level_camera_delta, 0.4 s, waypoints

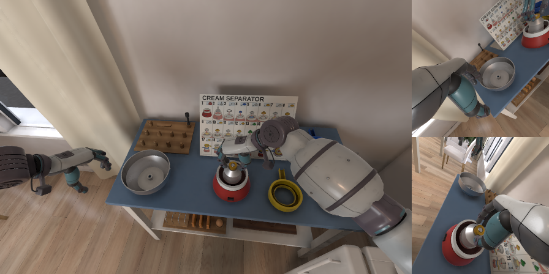R 66 647 407, -2 100 2, -91 -2 41, 36, tips 21 29 153, 34 85 154, 9 86 154. L -422 590 339, 0 100 0, -42 0 -91, 76, tips 21 -9 153, 34 -106 154, 9 -106 154. Base. Camera 810, -4 76 65, 100 6 0

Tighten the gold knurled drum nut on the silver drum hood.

R500499500498447501498t500501500i500500500m500500500 L500500500500500500501t500500500i500500500m500500500 B500500500
